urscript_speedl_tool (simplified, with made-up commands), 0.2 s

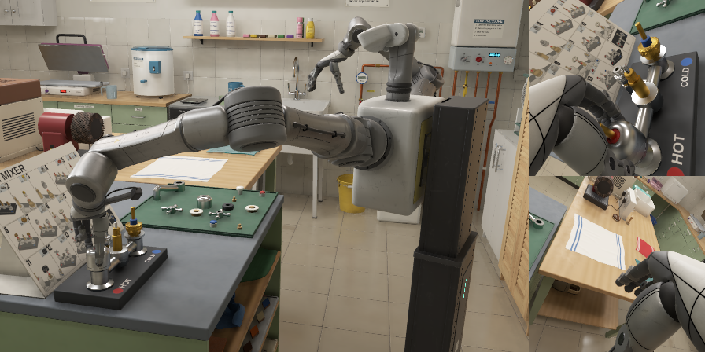R 231 226 1918, 0 100 0, -86 0 52, 104, tips 9 -10 133, 25 112 135, 7 113 135, -11 113 131. L -363 494 1044, 1 100 0, 48 0 -88, 46, tips 13 -19 134, 26 -82 135, 7 -82 135, -12 -47 60. Base. Camera 1464, 0 28 96, 100 -2 0

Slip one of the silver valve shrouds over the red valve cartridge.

right: speedl(in_tool([0.000, 0.000, 0.000, 0.00, 0.00, 0.00]), a=5)
right: rq_move(0)
right: set_thumb([0.000, 0.000, 0.000])
right: set_index([0.000, 0.000, 0.000])
right: set_middle([0.000, 0.000, 0.000])
right: set_ring([0.000, 0.000, 0.000])
left: speedl(in_tool([0.000, 0.000, 0.000, 0.00, 0.00, 0.00]), a=5)
left: rq_move(140)
left: set_thumb([0.000, 0.000, 0.000])
left: set_index([0.000, 0.000, 0.000])
left: set_middle([0.000, 0.000, 0.000])
left: set_ring([0.000, 0.000, 0.000])
set_base([0.000, 0.000, 0.00])
